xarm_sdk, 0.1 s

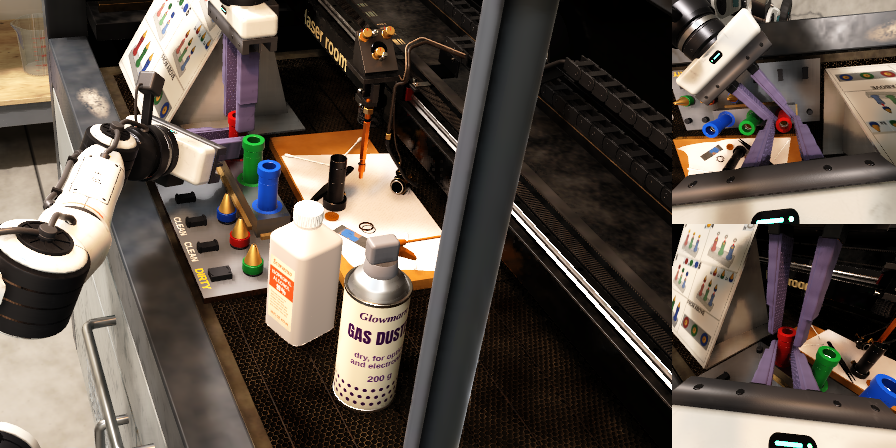R 449 359 56, 51 80 -32, 84 -54 0, 24. L 448 358 98, 0 0 -100, -45 89 0, 36. Base. Camera 559 -793 726, 2 82 -57, 100 3 8
right.set_servo_cartesian([449.1, 359.3, 56.4, -179.7, -71.2, 57.1])
right.set_gripper_position(157)
left.set_servo_cartesian([448.3, 357.7, 98.1, -179.9, 0.0, -153.2])
left.set_gripper_position(237)
base.move(0.0, 0.0, 0.0)

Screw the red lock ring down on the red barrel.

right.set_servo_cartesian([448.8, 359.5, 56.5, -179.7, -71.2, 57.1])
right.set_gripper_position(63)
left.set_servo_cartesian([448.3, 357.7, 98.1, -179.9, 0.0, -124.7])
